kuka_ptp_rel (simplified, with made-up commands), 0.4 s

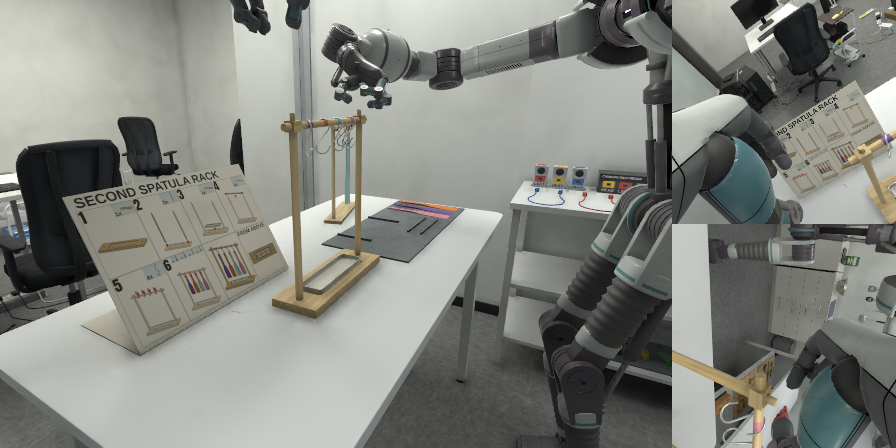R joints 87 25 -74 83 132 -81 -155, 642 127 414, 6 85 -52, -98 -5 -20, 22, tips 24 29 133, 25 87 135, 9 55 92. L joints 104 78 -76 95 90 -71 4, 670 528 533, -2 0 -100, -97 25 2, 38, tips 21 -29 153, 29 -87 154, 6 -87 154. Torso joints 552. Base. Camera 420 1089 420, 27 -91 -30, -96 -28 -1

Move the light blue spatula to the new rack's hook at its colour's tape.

R: PTP_REL {A1 0.12, A2 0.67, A3 0.48, A4 0.60, A5 0.15, A6 -0.38, A7 0.30}
R: GRIP(21.9)
L: PTP_REL {A1 0.11, A2 0.04, A3 0.06, A4 0.24, A5 -0.09, A6 -0.11, A7 0.20}
L: GRIP(38.9)
